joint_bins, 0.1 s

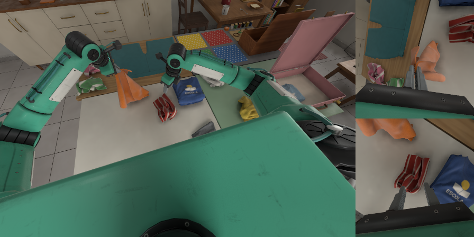R joints 57 35 -62 109 63 -91 23, 568 -108 995, 16 20 -97, 66 -75 -4, 44. L joints 62 32 -56 101 51 -85 -35, 690 119 1079, 49 -19 -85, -87 -5 -49, 4. Torso joints 725. Base. Head -18 62. Camera 118 -20 1496, 44 -14 -88, -30 -95 0

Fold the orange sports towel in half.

126 129 129 129 130 134 120 102 129 132 131 133 130 127 129 0 128 128 128 128 128 128
